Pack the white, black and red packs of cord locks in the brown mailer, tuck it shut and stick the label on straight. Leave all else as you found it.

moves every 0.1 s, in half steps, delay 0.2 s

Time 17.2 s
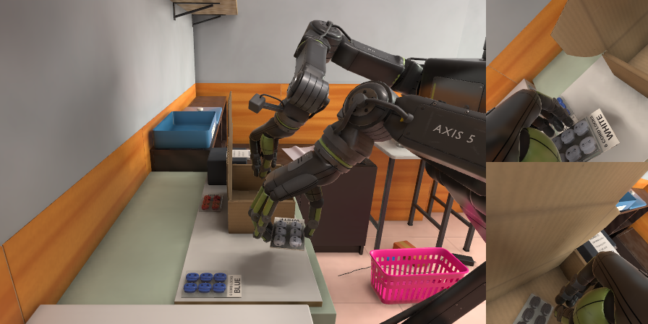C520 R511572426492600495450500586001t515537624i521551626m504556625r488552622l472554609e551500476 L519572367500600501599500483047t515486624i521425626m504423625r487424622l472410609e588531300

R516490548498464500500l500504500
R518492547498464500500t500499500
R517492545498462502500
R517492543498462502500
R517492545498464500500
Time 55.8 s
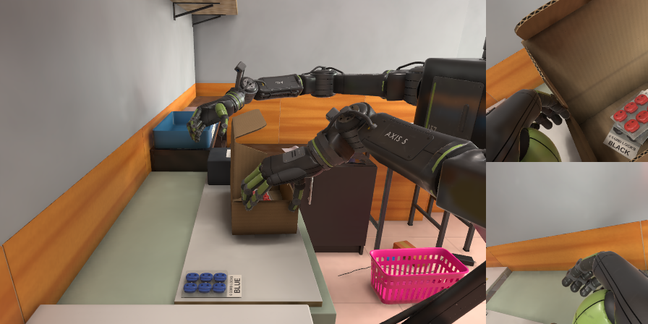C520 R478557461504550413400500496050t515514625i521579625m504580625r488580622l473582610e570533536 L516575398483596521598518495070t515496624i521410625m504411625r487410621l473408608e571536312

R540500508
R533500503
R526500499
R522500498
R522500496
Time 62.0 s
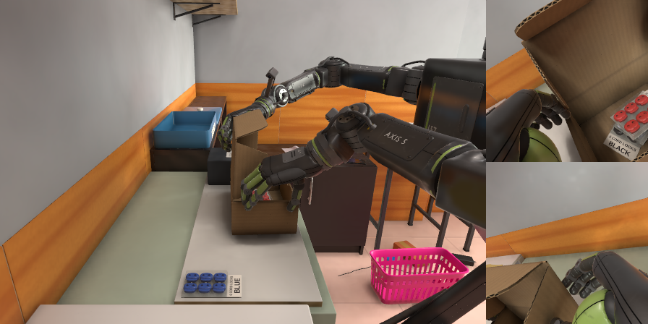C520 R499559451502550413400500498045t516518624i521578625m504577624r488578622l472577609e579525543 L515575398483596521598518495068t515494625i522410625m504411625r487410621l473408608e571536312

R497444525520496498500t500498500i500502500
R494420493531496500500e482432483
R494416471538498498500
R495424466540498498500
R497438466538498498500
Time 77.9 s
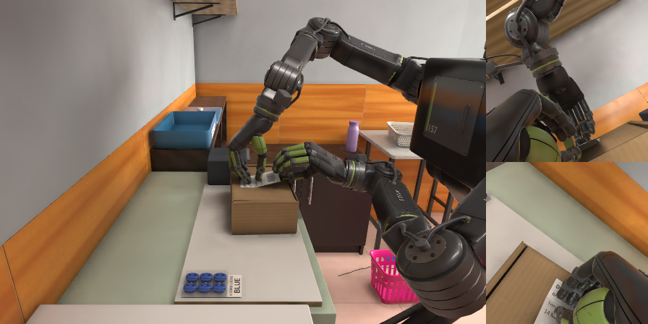C520 R507573421522597493402522496008t515536624i521558626m504559625r488559622l472561609e553497492 L524570427413545519547588503014t515468624i521439625m504438625r487438622l472436609e567573342

R507510503 L555520509504508499500t500518500i500481500m500484500r500484500l499485501e515520503
R529510504 L556532515506514501500t500527500i500477501m500478500r501478501l500477501e520524498
R544514505i501509501m499506503 L557536517508516500500i500480500l500480499e522522496
R552516506i501504500m499502502 L552532514508516500500m500487500r500487499l501489498
R558520505i500497499m499499500 L532518508l501496499
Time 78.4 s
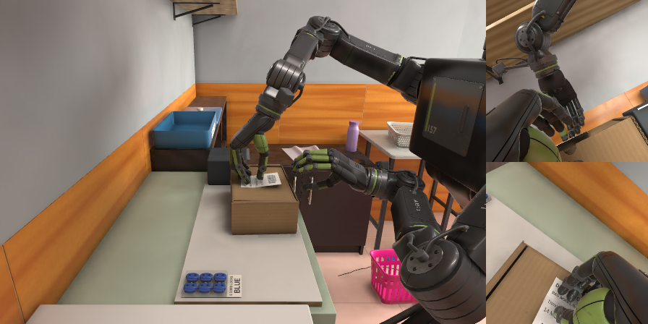C520 R509572422521598493402520496016t515536624i522568628m504566628r488559622l472561609e554496493 L538575430415544528547588502055t515489625i521418626m504420626r488419623l471415610e570578343

R556520505i500493499m500497500 L511508504
R556520505i499491498m500497500 Lr500499500
R552514506t500493500i499497498m500505500r500507500l500507500
R538490505t500481500i499512498m501515500r500519500l500516500
R522462506t500494500i500505499m500512501r500505500l500505500
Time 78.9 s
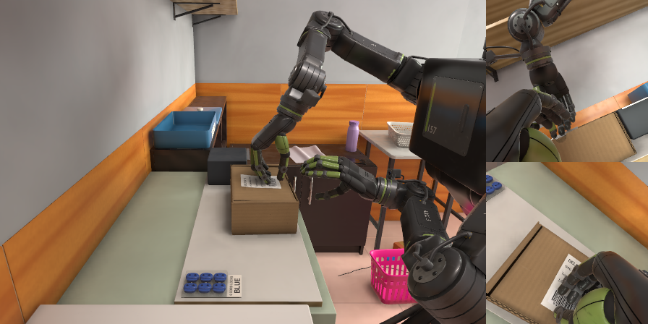C520 R521573422521598494402521496011t515535624i522563626m504560626r488559622l472561609e556493496 L544579432416543533547588502070t515496624i521411625m504411626r488410621l472409608e573581342

R508448521498500500500t500488500i500511500m501515499r500510500l500511500
R502444542499500504500t500481500i500518501m500515499r500513500l500519499
R499448567500500508500t500469500i500529500m500523499r500526501l500528495e540478565
R497448586498500511500t500471498i500524499m500523500r500524501l501520494e549482580
R494450593498500511500m500517499r500518499l501510495e555492589
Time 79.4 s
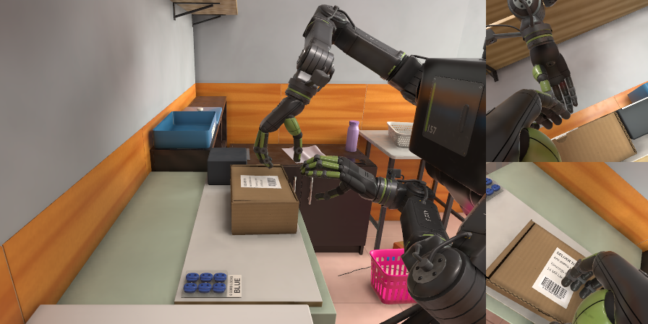C520 R524561431519598493402518496069t515505626i521590626m504589626r487585623l472591608e563487506 L544578432416543533547588502070t515496624i521411625m504411626r488410622l472408608e573581342

R494450591498500511500i500506499r500512498l500507496e556502585
R496458580500500508500i500504499e552508573
R499464566500500508500e544508556
R499480537r500501500 L502498498
Rl499502499
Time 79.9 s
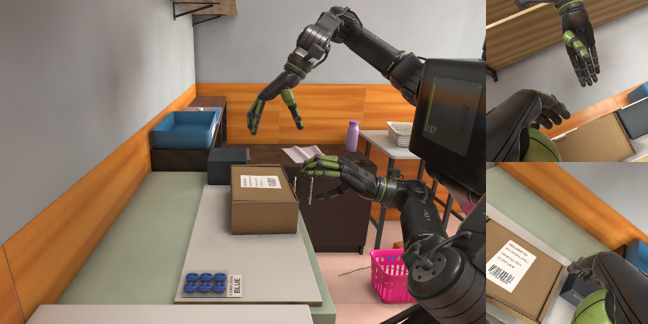C520 R522550452510599491401510496096t515488623i521605624m504606625r487606621l473603603e575487524 L544578432416544533547588502070t515496624i521411625m504411626r488410622l472408608e573581342

R502498498
hold
hold
hold
L504498499
R502496500 L506496499
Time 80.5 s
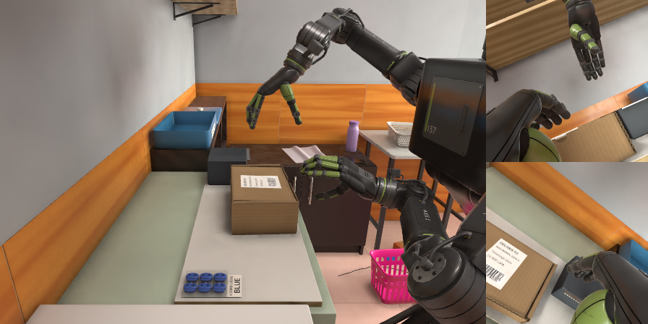C520 R522549455509599491400508496096t515488623i521606624m504606625r487607621l472605602e578488528 L544578432416544533547588502070t515496624i521411625m504411626r488410622l472408608e573581342

hold
L504498499
hold
hold
hold
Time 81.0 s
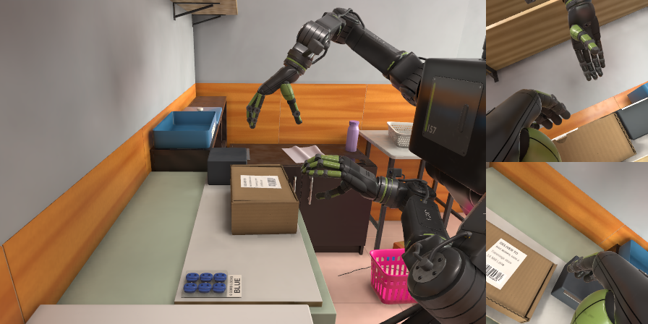C520 R522548455509599491400508496096t515488623i521606624m504606625r487607621l472605602e578488529 L544578432416543533547588502070t515496624i521411625m504411626r488410622l472408608e573581342

hold
hold
hold
hold
hold
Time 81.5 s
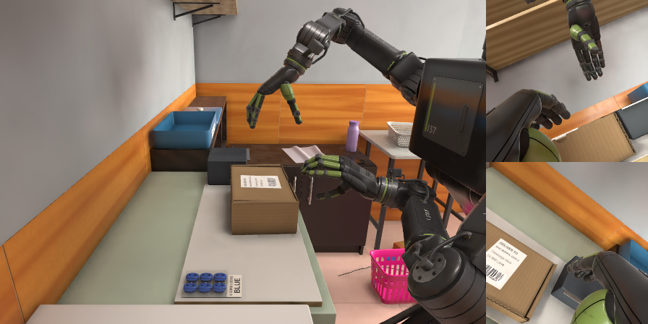C520 R522549455509599491400508496096t515488623i521606624m504606625r487607621l472605602e578488529 L544578432416544533547588502070t515496624i521411625m504411626r488410622l472408608e573581342

done
